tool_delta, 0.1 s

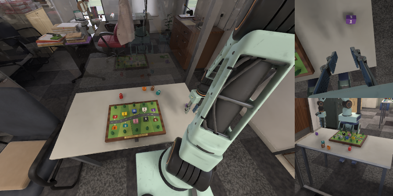R 294 590 376, -1 100 0, 99 1 16, 46. Base. Camera 1412, 0 77 64, 100 0 0

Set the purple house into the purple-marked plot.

R500500500500500500500 B500481500
